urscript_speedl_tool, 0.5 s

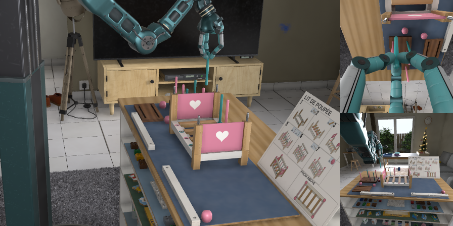R 168 492 1885, 0 100 1, -96 -1 29, 5, tips 0 -11 152, 9 5 152, -9 5 152. Base. Camera 795, 1 36 93, 100 -4 0

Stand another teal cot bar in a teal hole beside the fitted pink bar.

speedl(in_tool([0.206, -0.113, 0.002, -0.01, 0.02, 0.46]), a=5)
rq_move(255)
set_thumb([0.000, 0.000, 0.000])
set_index([0.000, 0.000, 0.000])
set_middle([0.000, 0.000, 0.000])
set_base([0.000, 0.000, 0.000])
